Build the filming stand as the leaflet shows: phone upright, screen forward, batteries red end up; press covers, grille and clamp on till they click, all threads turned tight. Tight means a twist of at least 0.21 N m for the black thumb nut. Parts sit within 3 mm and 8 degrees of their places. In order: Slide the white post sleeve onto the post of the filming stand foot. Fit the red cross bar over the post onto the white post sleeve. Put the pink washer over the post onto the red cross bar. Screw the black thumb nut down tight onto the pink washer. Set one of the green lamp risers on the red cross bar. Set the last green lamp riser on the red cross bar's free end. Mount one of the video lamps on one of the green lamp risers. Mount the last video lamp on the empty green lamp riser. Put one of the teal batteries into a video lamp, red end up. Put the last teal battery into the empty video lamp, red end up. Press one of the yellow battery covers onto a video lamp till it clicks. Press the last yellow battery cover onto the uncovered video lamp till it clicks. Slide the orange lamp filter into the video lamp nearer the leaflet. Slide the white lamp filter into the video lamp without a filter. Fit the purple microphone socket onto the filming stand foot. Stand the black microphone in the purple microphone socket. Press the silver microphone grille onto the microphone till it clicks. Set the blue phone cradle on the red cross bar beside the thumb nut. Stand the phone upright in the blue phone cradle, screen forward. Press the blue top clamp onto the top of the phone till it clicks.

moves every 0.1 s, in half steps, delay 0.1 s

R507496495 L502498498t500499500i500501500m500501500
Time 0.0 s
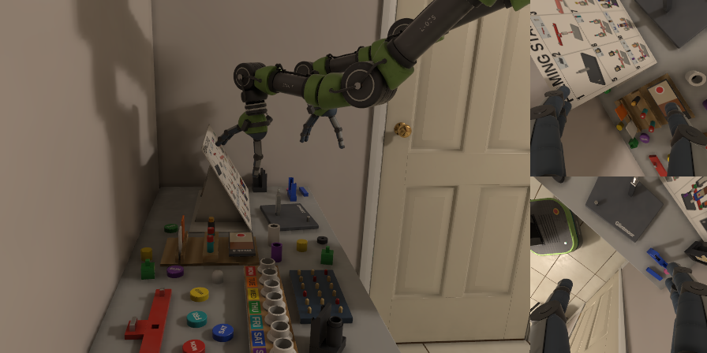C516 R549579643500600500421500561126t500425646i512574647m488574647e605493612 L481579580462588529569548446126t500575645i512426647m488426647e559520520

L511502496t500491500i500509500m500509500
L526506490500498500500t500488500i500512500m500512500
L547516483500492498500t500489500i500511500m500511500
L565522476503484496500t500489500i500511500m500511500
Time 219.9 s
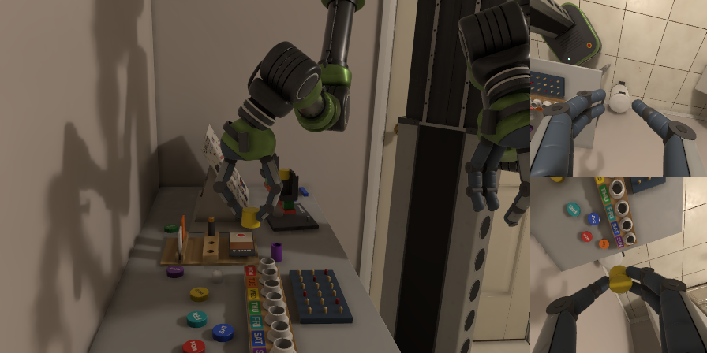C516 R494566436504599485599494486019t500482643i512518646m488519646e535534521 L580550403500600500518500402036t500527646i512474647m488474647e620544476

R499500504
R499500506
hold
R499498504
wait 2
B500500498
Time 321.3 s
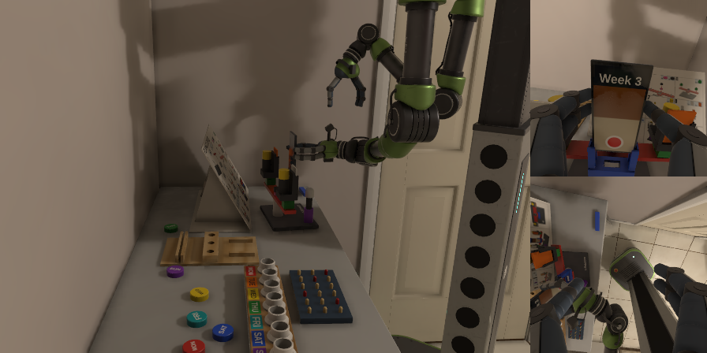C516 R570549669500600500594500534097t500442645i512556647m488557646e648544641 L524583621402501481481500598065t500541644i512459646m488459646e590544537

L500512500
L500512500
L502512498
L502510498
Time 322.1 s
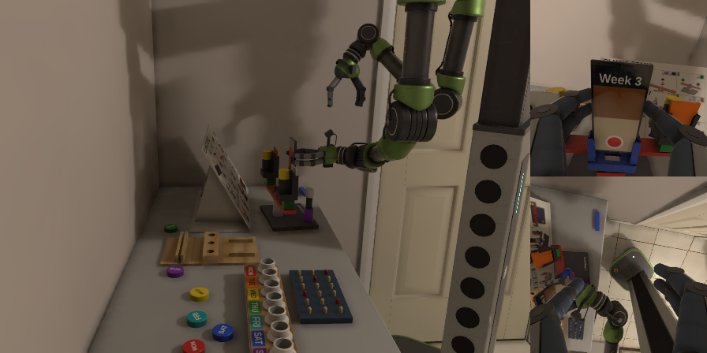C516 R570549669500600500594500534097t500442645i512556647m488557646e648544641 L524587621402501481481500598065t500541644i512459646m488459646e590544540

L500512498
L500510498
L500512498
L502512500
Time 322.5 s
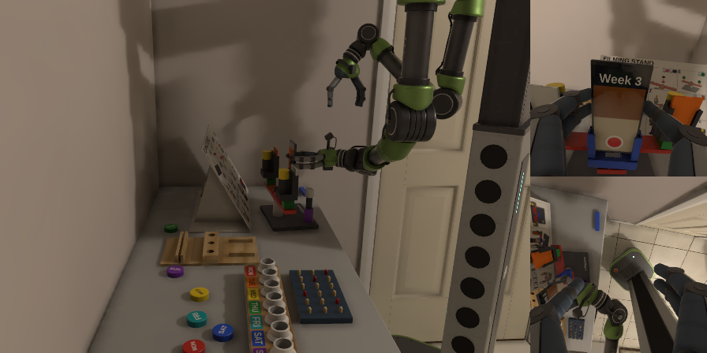C516 R570549669500600500594500534097t500442645i512556647m488557646e648544641 L524590621402501481481501598065t500541644i512459646m488459646e590544541

L502510500
L502506500
L502502498
hold
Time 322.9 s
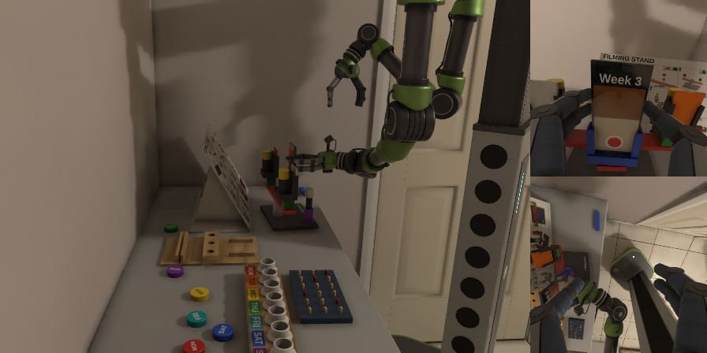C516 R570549669500600500594500534097t500442645i512556647m488557646e648544641 L524592621402501481481500598065t500541644i512459646m488459646e590544542

hold
R496512501t500509500i500492500m500491500 Lt500483498i500515498m500515498
R491528507t500513500i500488500m500487500 L502500498t500499500i500500501m500500501
R482548511t500513500i500489500m500488500 Lt500501500i500498500m500498500
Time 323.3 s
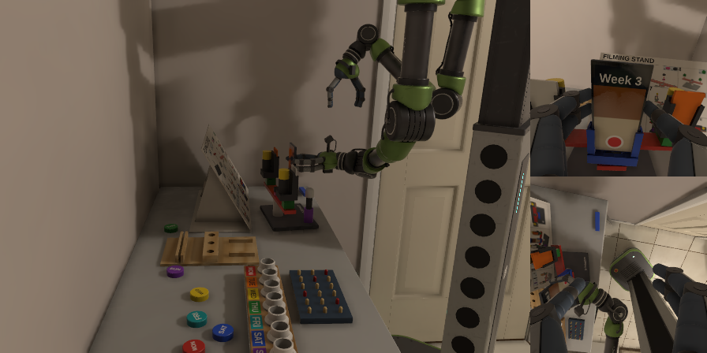C516 R570551669500600500594500534089t500447645i512552647m488553646e648544641 L524592621402501481481500598066t500541645i512458646m488459646e590544542

R473564518500502500500t500512500i500488500m500488500 L506500499t500502500i500497500m500497500
R464584523500504500500t500512500i500488500m500488500 L518500501t500503500i500497500m500497500
R457600527500506502500t500512500i500488500m500488500 L534500505t500506500i500496500m500496500
R450614530502506502500t500512500i500488500m500488500 L557494511502496498500i500497500m500497500
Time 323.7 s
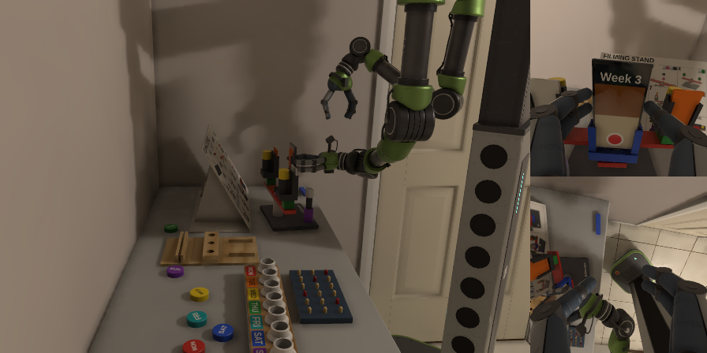C516 R564563673501600499594499533058t500462645i512538647m488538646e648544640 L526592621402501481481500598072t500545645i512455647m488455647e589544542

R448624534502508502500t500511500i500488500m500488500 L573486514509490493500t500503501
R446628536502510502500t500507499i500494499m500494499 L569460511530474479500
R443630537502510502500t500502500i500497500m500498500 L552436504549458463500
R443632537502512502500t500505499i500495499m500496499 L519416497565446452500
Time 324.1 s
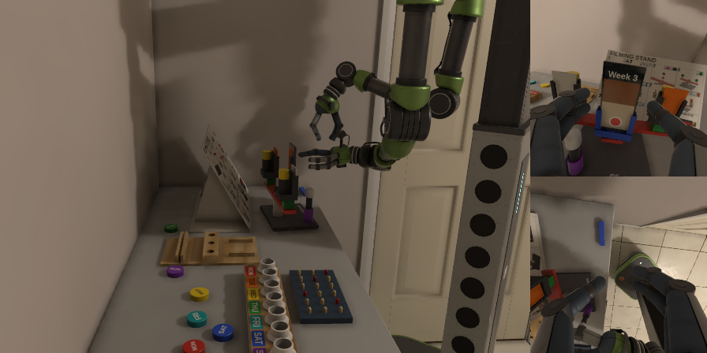C516 R555585679501600499596500528035t500474645i512527646m488526646e646544642 L537588623404510473472492596079t500549646i512453647m488453647e589544545

R444630535502512502500t500515495i500487497m500488497 L488408486574438445500
R448626532502512502500t500503500i500497500m500498500 L461404477576434443500
R453618527502510502500t500496502i500502501 L444402471578434444500
R462604522500508500500t500492503 L431404464578434444500
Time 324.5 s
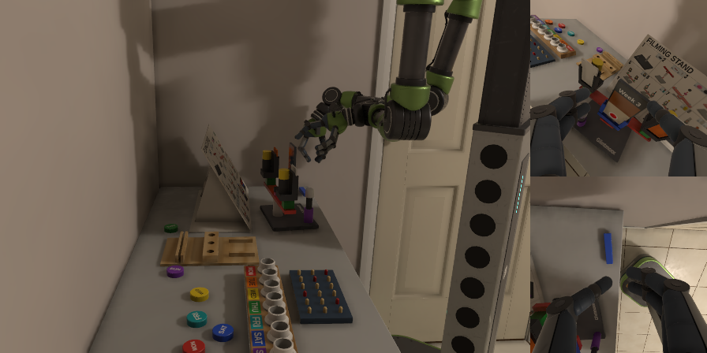C516 R545608686500600500598500522022t500481643i512520645m488521645e638543646 L535574620430556456433471569079t500549646i512453647m488453647e589544546

R471588518502508500500m500502501 L422404459576436443500
R480568511 L416410454573438447500
R489550506 L415416452569442450500
R496528501 L419430452562448457500
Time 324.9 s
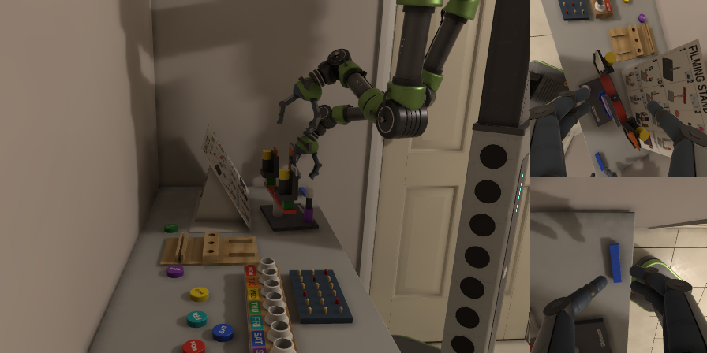C516 R540623689501600500598499517031t500475646i512523647m488524646e629540651 L522559614472592471405479523079t500549646i512453647m488453647e588544552

R500512500500500502500 L424444455552456464500
L437464461537468474500
L453478468523480483500
L473490479511490492500
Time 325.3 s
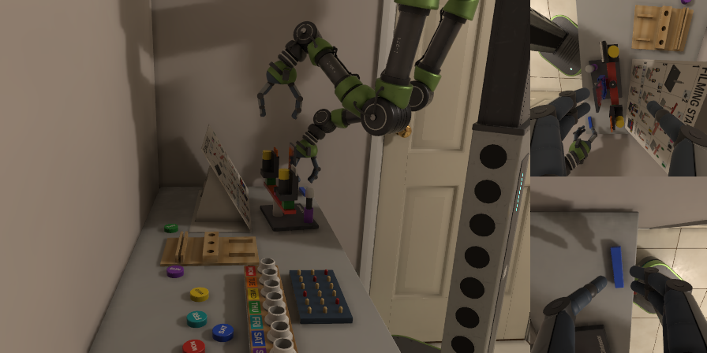C516 R540626689500600500598500517031t500475646i512524647m488524646e628540652 L509550607498600497400497495079t500549646i512453647m488453647e579543558

hold
hold
hold
hold
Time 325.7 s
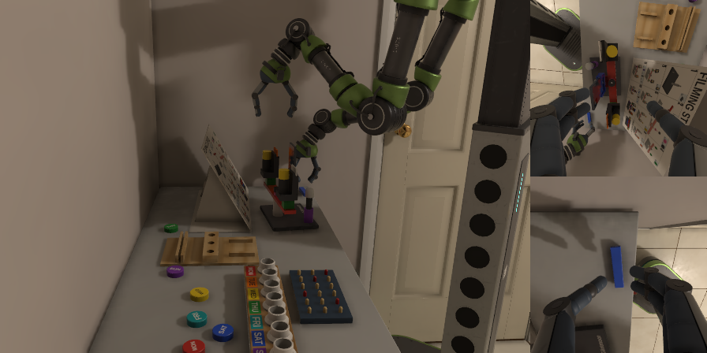C516 R540626689500600500598500517031t500475646i512524647m488524646e628540652 L507549605500600500400500492079t500549646i512453647m488453647e577543559

hold
hold
L502500500
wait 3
R500508498
R500518498
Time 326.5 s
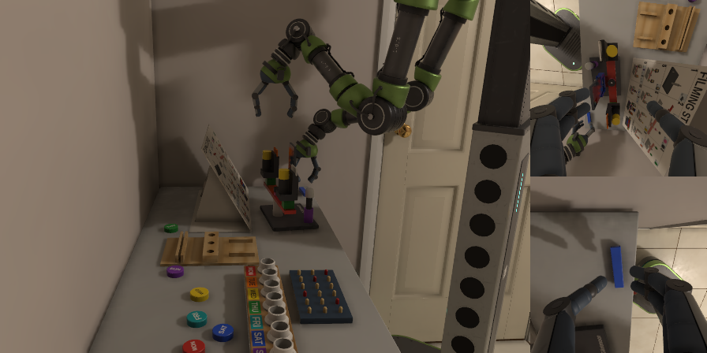C516 R540626689500600500598500517031t500475646i512524647m488524646e628540652 L507550606500600500400500492079t500549646i512453647m488453647e577543559

R498528498
R496536497500502500500
R497538495
R498536498
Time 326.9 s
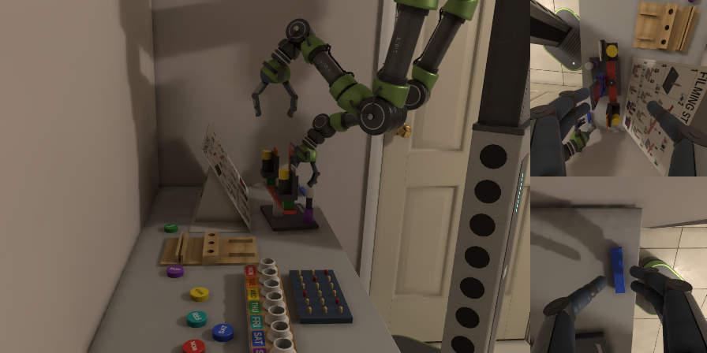C516 R539632689500600500599500517031t500475646i512524647m488524646e625539653 L507550606500600500400500492079t500549646i512453647m488453647e577543559

R502530498
R502522500
R502512498
hold
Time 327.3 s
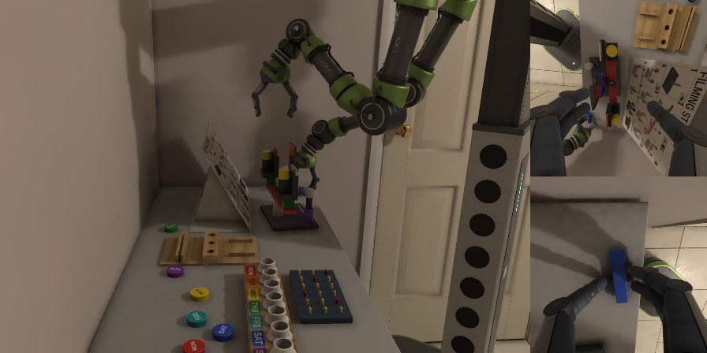C516 R539637689500600500599500517031t500475646i512524647m488524646e622537655 L507550606500600500400500492079t500549646i512453647m488453647e577543559

R502500498
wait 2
Rt500505500i500495500m500495500
hold
Rt500505500i500495500m500495500
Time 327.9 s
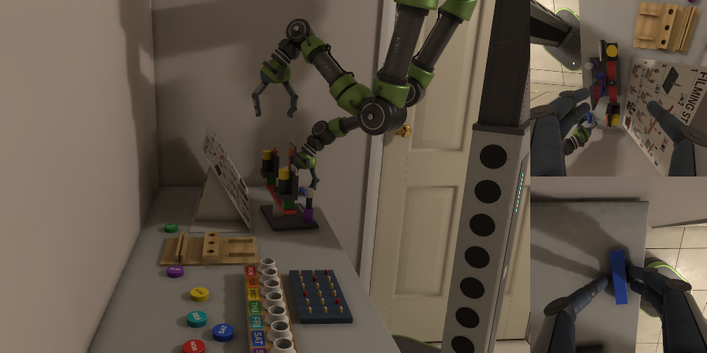C516 R539637688500600500599500517027t500477646i512522647m488522647e621537655 L507550606500600500400500492079t500549646i512453647m488453647e577543559

Rt500505500i500495500m500495500
Rt500505500i500495500m500495500
Rt500505500i500495500m500495500
Rt500505500i500495500m500495500
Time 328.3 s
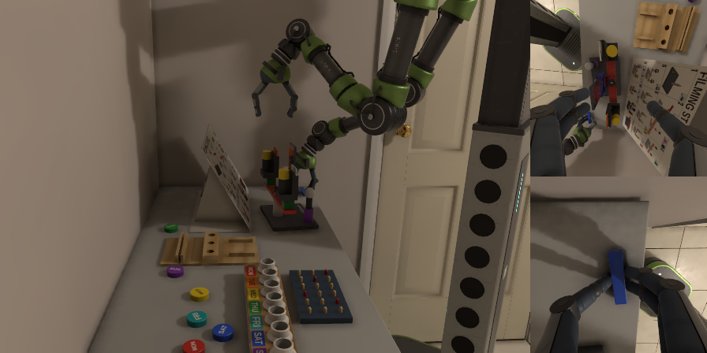C516 R539637688500600500599500517016t500482646i512516647m488516647e621537655 L507550606500600500400500492079t500549646i512453647m488453647e577543559

Rt500506497i500495498m500495498
Rt500521490i500484493m500485493
Rt500532480i500474487m500475487
R500490500t500535477i500471485m500472485
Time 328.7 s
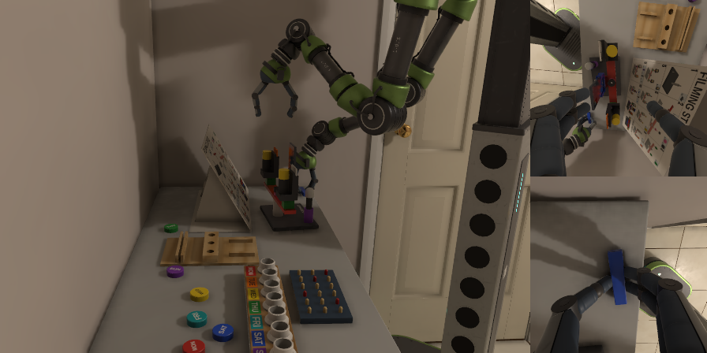C516 R539637688500600500599500517012t500485645i512514646m488514646e621537655 L507550606500600500400500492079t500549646i512453647m488453647e577543559

R500476498m500471485
R497454495t500532480i500471484
R494434489i500470484
R485412479502500498500
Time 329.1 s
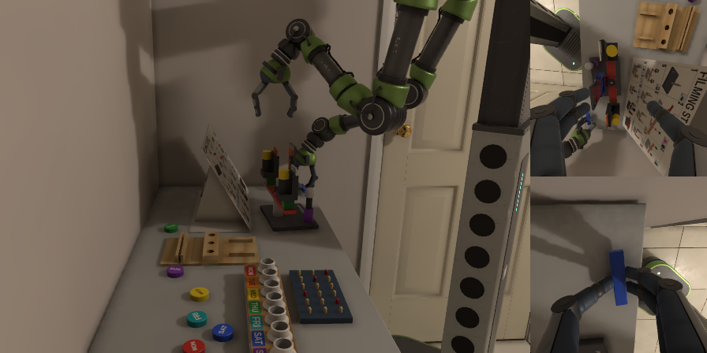C516 R538633688500600500599500517011t500487643i512514646m488515646e623538654 L507550606500600500400500492079t500549646i512453647m488453647e577543559

R480394470501500496500
R472378463501500496500
R469368456501500496500
R465362452501498494500
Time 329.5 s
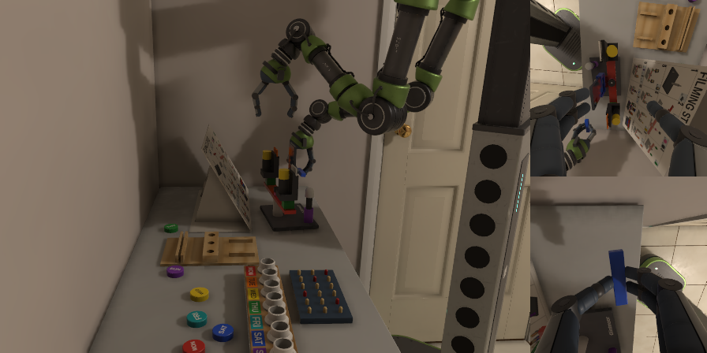C516 R534614683502600501599498517011t500487643i512514646m488515646e628540650 L507550606500600500400500492079t500549646i512453647m488453647e577543559

R464360450
R462358449501500494500
R462358447
R464362448501500496500
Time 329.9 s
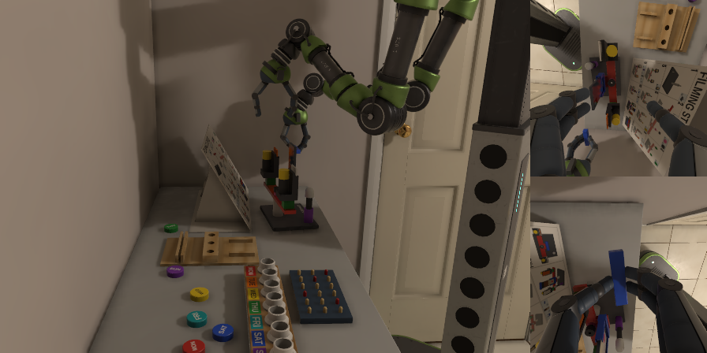C516 R528589674504600501598495517011t500487643i512514646m488515646e625540648 L507550606500600500400500492079t500549646i512453647m488453647e577543559

R465368452
R471382457499500496500
R474396463
R480416470
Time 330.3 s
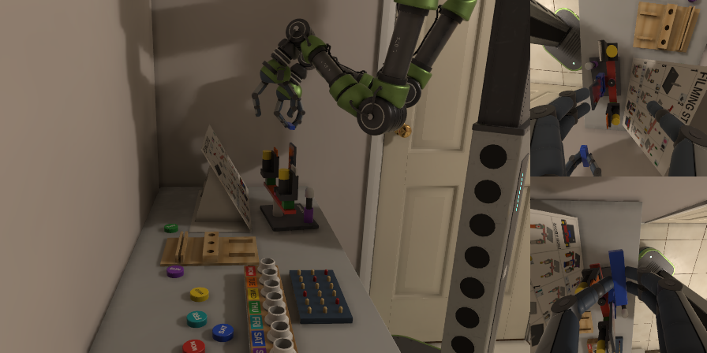C516 R521567666506600502598493517011t500487643i512514646m488515646e616536647 L507550605500600500400500492079t500549646i512453647m488453647e577543559

R485434477
R492458485t500531481i500470483m500470484
R497476491
hold
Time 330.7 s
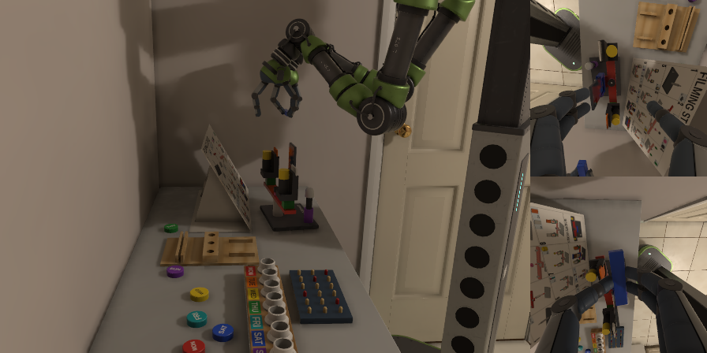C516 R519556662507600501598493517011t500486643i512514646m488515646e610533647 L507550605500600500400500492079t500549646i512453647m488453647e577543559

hold
hold
B499501500
B495506500
B486516500
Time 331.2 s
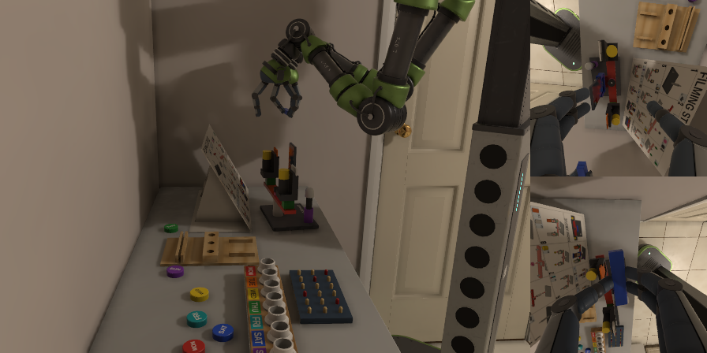C516 R519556662507600501598493517011t500486643i512514646m488515646e609533647 L507550605500600500400500492079t500549646i512453647m488453647e577543559

B476528500
B469537499
B465542499
B463543500
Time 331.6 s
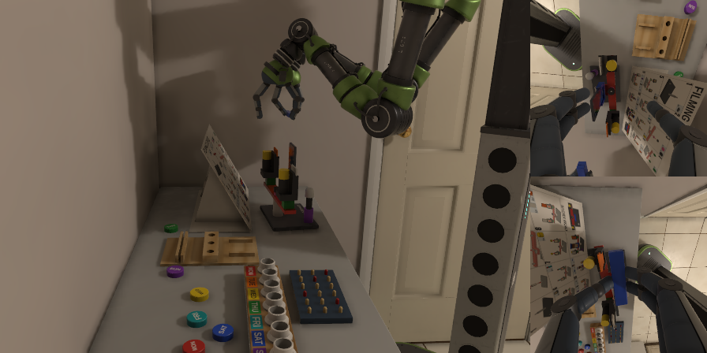C516 R520556649507600501598493517011t500486643i512514646m488515646e611533633 L508550593500600499400500492079t500549646i512453647m488453647e578543544

B465541500
R498502510t500531482i500469483m500470483 B471534500
B479525500
B489513500
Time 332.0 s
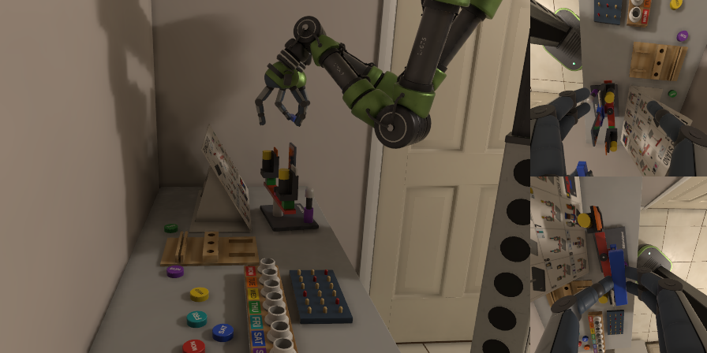C516 R522555623507600502598493517011t500486643i512514646m488514646e613533610 L510549566500600500400500492079t500549646i512453647m488453647e580543522

hold
hold
hold
hold
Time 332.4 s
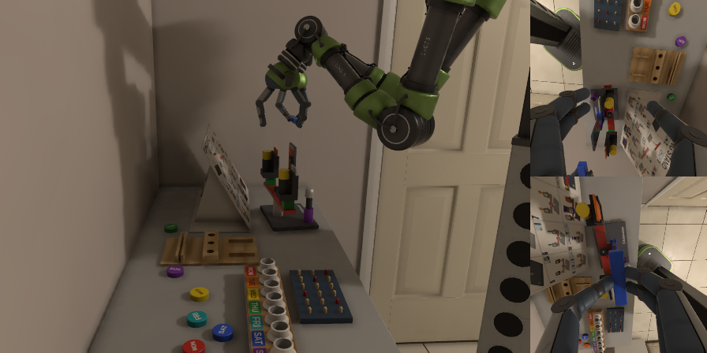C516 R522556621507600501598493517011t500486644i512514646m488514646e613533606 L510550564500600500400500492079t500549646i512453647m488453647e580543518

hold
hold
hold
hold
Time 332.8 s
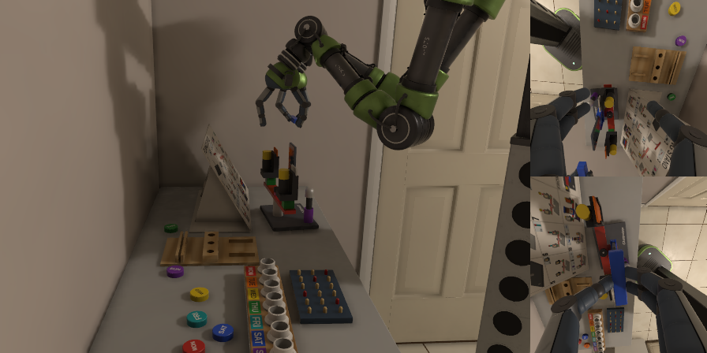C516 R522555620507600501598493517011t500486644i512514646m488514646e613533606 L511549564500600500400500492079t500549646i512453647m488453647e581543517

hold
hold
L502498500
hold
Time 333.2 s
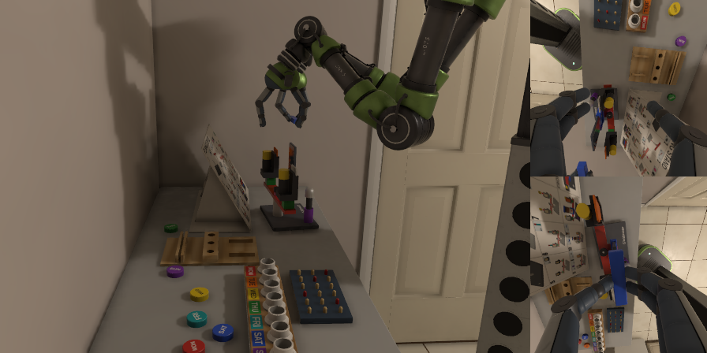C516 R522556621507600501598493517011t500486644i512514646m488514646e613533606 L510550564500600500400500492079t500549646i512453647m488453647e580543517

R503500496t500530483i500469482
R502512498
R502528498
R504550499
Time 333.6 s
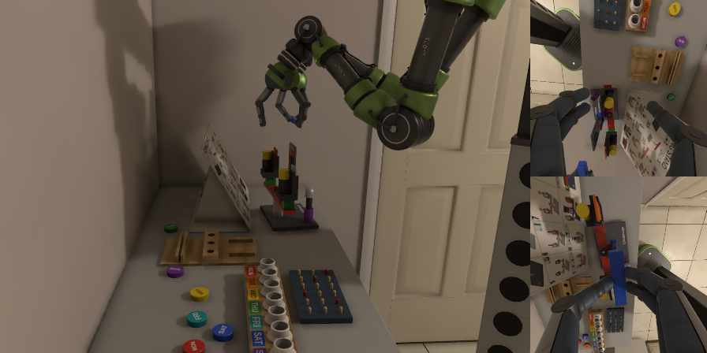C516 R522556620507600501598493517011t500486644i512514646m488514646e613533605 L510549564500600500400500492079t500549646i512453647m488453647e580543517

R506564499
R507564497
R505552497
R505532497
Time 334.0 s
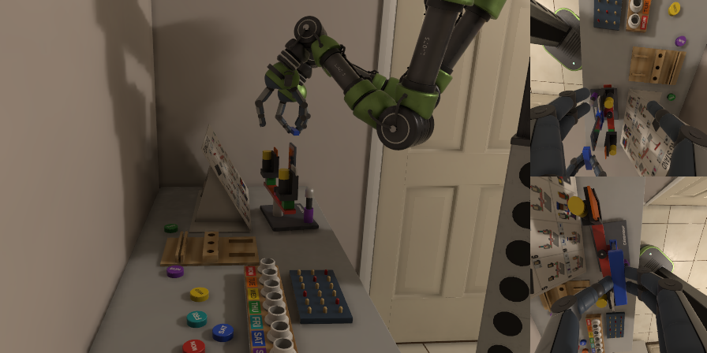C516 R523566620507600501598493517011t500486644i512514646m488514646e617535605 L510550564500600500400500492079t500549646i512453647m488453647e580543517

R502516498
hold
hold
hold
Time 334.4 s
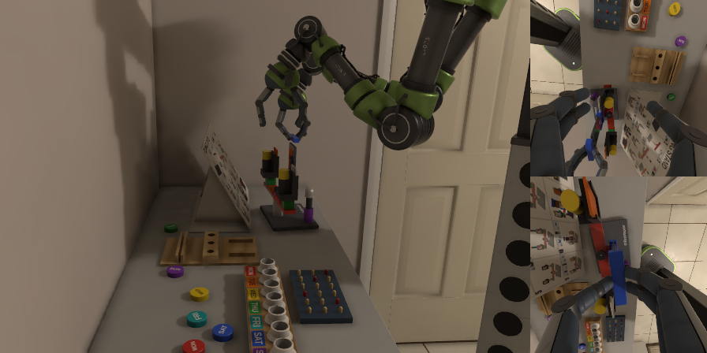C516 R523571620507600501598493517011t500486644i512514646m488514646e618536604 L510550564500600500400500492079t500549646i512453647m488453647e580543517

hold
R502500500
R502502500502498500500
R502506500
R502506500
R502508498502500502500
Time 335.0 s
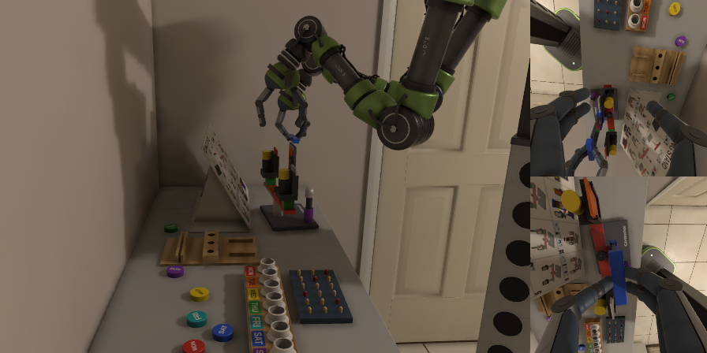C516 R522571620507600502598493518011t500486644i512514646m488514646e618536604 L510550564500600500400500492079t500549646i512453647m488453647e580543517

R502508498
R502510498
R502510500
R502510500
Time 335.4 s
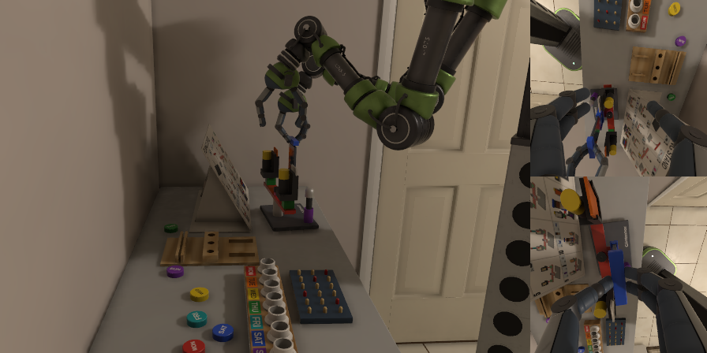C516 R522573620506600503598493518011t500486644i512514646m488514646e619536604 L510550564500600500400500492079t500549646i512453647m488453647e580543517

R502510500
R502510498
R504510499
R504508499
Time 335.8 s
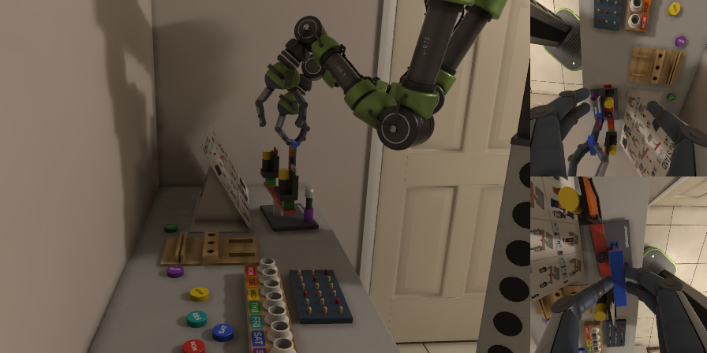C516 R522575620506600503598493518011t500486644i512514646m488514646e619536604 L510550564500600500400500492079t500549646i512453647m488453647e580543517

hold
R502506500
R502500500
hold
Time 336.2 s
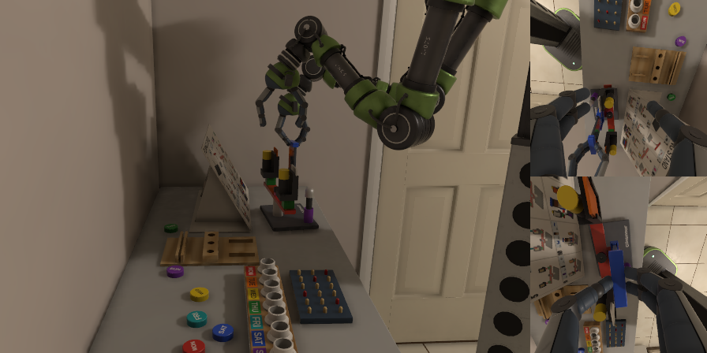C516 R522575620506600502598494518011t500486644i512514646m488514645e619536604 L510550564500600500400500492079t500549646i512453647m488453647e580543517

hold
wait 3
R502504498
R502510498
R502514498
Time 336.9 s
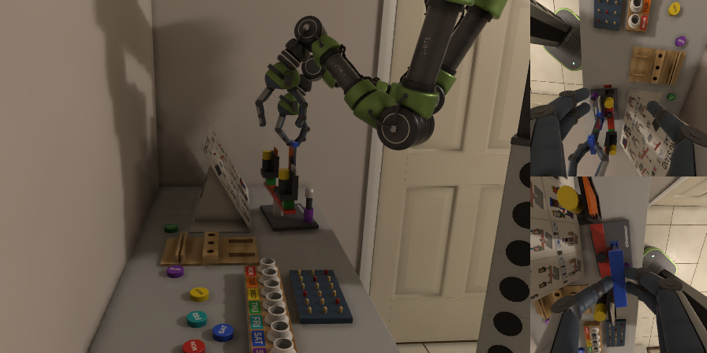C516 R522575620506600502598494518011t500486644i512514646m488514645e619536604 L510550564500600500400500492079t500549646i512453647m488453647e580543517

R504518499
R504522499
R504526499
R504526501
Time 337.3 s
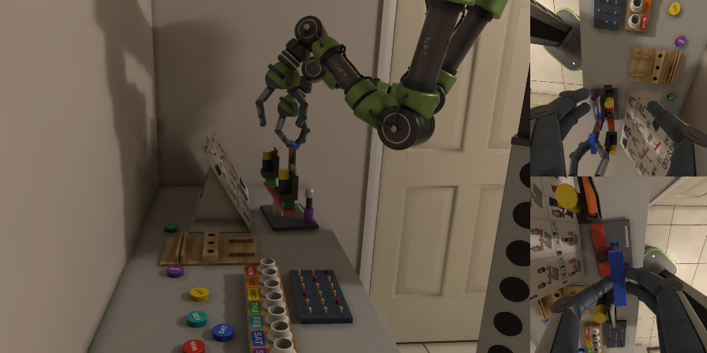C516 R522576620506600502598494518011t500486644i512513646m488514645e619536604 L511550564500600500400500492079t500549646i512453647m488453647e580543517

R506528501t500534479i500472486m500473487
R508528501
hold
R506516501
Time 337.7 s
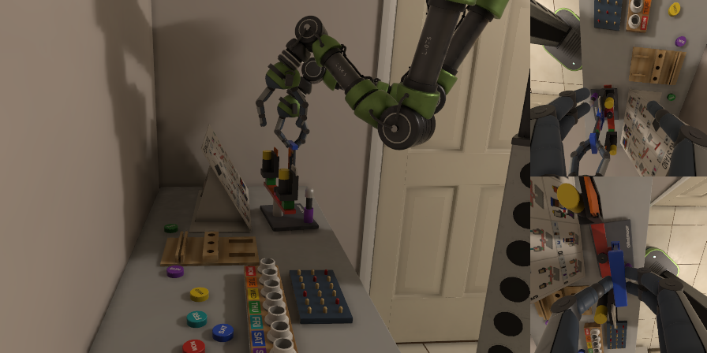C516 R522577620505600503598495518011t500486643i512514645m488514645e619536604 L511549564500600500400500492079t500549646i512453647m488453647e580543517

R506506501
R506500501
R506494501
R506494501
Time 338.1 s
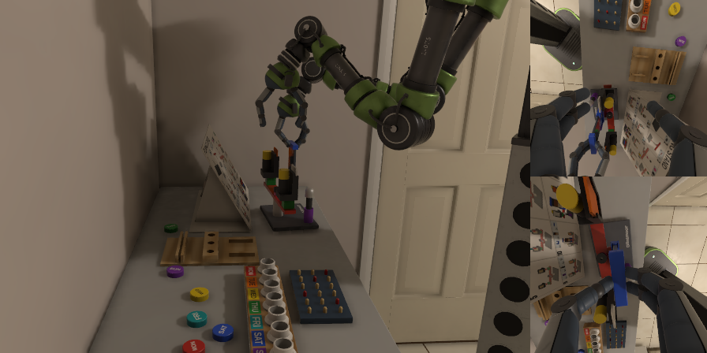C516 R522576620506600503598494518011t500487643i512515646m488515646e619536604 L510550564500600500400500492079t500549646i512453647m488453647e580543517

R504494499
hold
Rt500532480m500471485
hold
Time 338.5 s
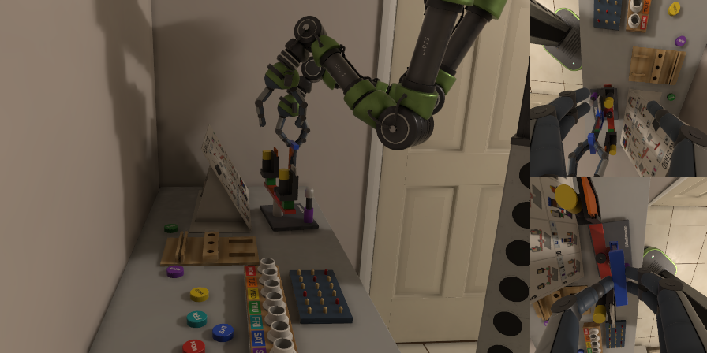C516 R522576620506600503598493518011t500487643i512515646m488515646e619536604 L510550564500600500400500492079t500549646i512453647m488453647e580543517

hold
Rt500525486i500477490m500477490
R502496500t500509496i500492497m500492497
Rt500499500i500501500m500501500
Rt500498500i500502500m500502500
Rt500498500i500503500m500503500
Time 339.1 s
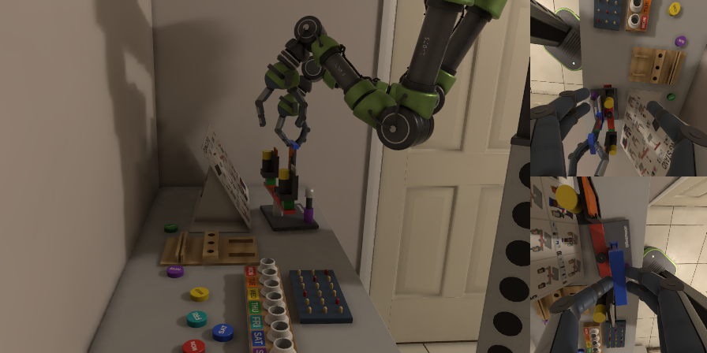C516 R522576620506600503598493518015t500484644i512516647m488517646e619536604 L510550564500600500400500492079t500549646i512453647m488453647e580543517

Rt500497500i500504500m500504500
Rt500486501i500513500m500512500
Rt500484501i500514500m500514500
Rt500487501
Ri500506500
